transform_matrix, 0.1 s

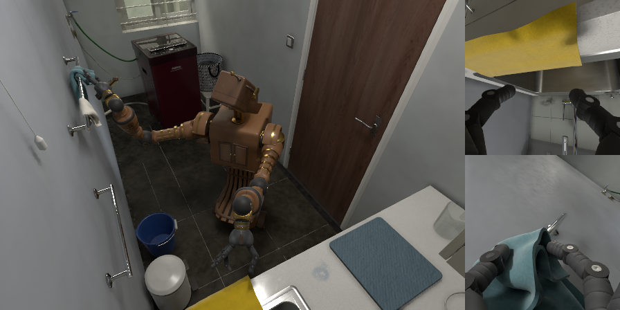R 275 -751 1355, -44 -82 36, -69 5 -72, 43, tips 0 -48 145, 23 103 129, 0 13 147, -23 102 129. L 876 270 1011, 72 19 -67, -26 97 0, 62, tips 0 41 145, 23 -103 129, 0 -39 146, -23 -101 131. Camera 1315 394 1998, -70 -24 -67, -32 95 -1
right matrix: -0.577 -0.690 -0.437 0.275 0.567 0.046 -0.822 -0.751 0.588 -0.722 0.365 1.355; gripper: 0.043; thumb: 0.000 -0.048 0.145; index: 0.023 0.103 0.129; middle: 0.000 0.013 0.147; ring: -0.023 0.102 0.129
left matrix: -0.648 -0.256 0.717 0.876 -0.171 0.967 0.191 0.270 -0.742 0.001 -0.670 1.011; gripper: 0.062; thumb: 0.000 0.041 0.145; index: 0.023 -0.103 0.129; middle: 0.000 -0.039 0.146; ring: -0.023 -0.101 0.131

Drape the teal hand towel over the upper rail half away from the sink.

right matrix: -0.577 -0.691 -0.436 0.275 0.567 0.046 -0.823 -0.751 0.588 -0.722 0.365 1.355; gripper: 0.038; middle: 0.000 0.007 0.147
left matrix: -0.648 -0.257 0.717 0.876 -0.171 0.967 0.191 0.271 -0.742 0.001 -0.671 1.012; thumb: 0.000 0.041 0.146; middle: 0.000 -0.039 0.147; ring: -0.023 -0.103 0.128
